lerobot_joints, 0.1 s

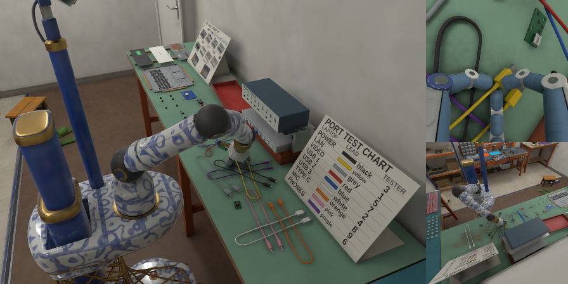R joints 39 52 54 114 -16 25 -8, 502 157 809, 8 54 -84, 92 29 27, 15, tips 0 -16 132, 14 8 132, -14 7 132. Torso joints 474. Base. Camera 26 -916 1722, 27 77 -57, 94 -35 -3
{"j1.pos": 38.6, "j2.pos": 52.2, "j3.pos": 53.8, "j4.pos": 113.5, "j5.pos": -16.5, "j6.pos": 24.8, "j7.pos": -7.7, "grip.pos": 11, "thumb_x.pos": 0.0, "thumb_y.pos": -15.6, "thumb_z.pos": 132.4, "index_x.pos": 13.7, "index_y.pos": 7.8, "index_z.pos": 132.4, "middle_x.pos": -13.9, "middle_y.pos": 7.5, "middle_z.pos": 132.1, "t1.pos": 473.7, "forward.pos": 0.0, "left.pos": 0.0, "turn_left.pos": 0.0}

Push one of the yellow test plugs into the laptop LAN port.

{"j1.pos": 38.6, "j2.pos": 52.2, "j3.pos": 53.8, "j4.pos": 113.5, "j5.pos": -16.4, "j6.pos": 24.8, "j7.pos": -7.7, "grip.pos": 7, "thumb_x.pos": 0.0, "thumb_y.pos": -10.6, "thumb_z.pos": 132.4, "index_x.pos": 9.7, "index_y.pos": 5.8, "index_z.pos": 132.3, "middle_x.pos": -9.9, "middle_y.pos": 5.5, "middle_z.pos": 132.0, "t1.pos": 473.7, "forward.pos": 0.0, "left.pos": 0.0, "turn_left.pos": 0.0}
